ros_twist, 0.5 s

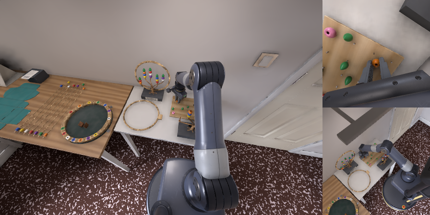R 598 156 26, -1 0 -100, 70 72 -1, 19. Base. Camera 14 169 714, 58 12 -81, 20 -98 0

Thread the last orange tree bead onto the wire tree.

twist: {linear: {x: 0.064, y: -0.002, z: 0.133}, angular: {x: 0.01, y: 0.00, z: 0.55}}
gripper: {position: 0.009}
cmd_vel: {linear: {x: 0.000, y: 0.000}, angular: {z: 0.000}}
